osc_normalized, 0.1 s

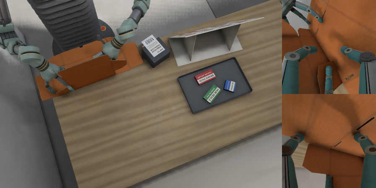R 537 -145 836, 43 26 -86, -8 96 25, 133, tips 0 -74 147, 64 37 147, -65 37 147. L 509 63 859, 20 -74 -64, -84 21 -50, 65, tips 0 41 147, 36 -20 146, -35 -20 147. Base. Camera 1011 73 1956, -24 12 -96, 37 93 2

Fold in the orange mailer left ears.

[0.000, 0.000, 0.000, 0.000, 0.000, 0.000, -0.97, 0.000, 0.000, 0.000, 0.000, 0.000, 0.000, 0.000, 0.000, 0.000, 0.013, -0.002, -0.008, 0.000, 0.000, 0.000, 0.07, 0.000, 0.000, 0.000, 0.000, 0.000, 0.000, 0.000, 0.000, 0.000, 0.000, 0.000, 0.000]
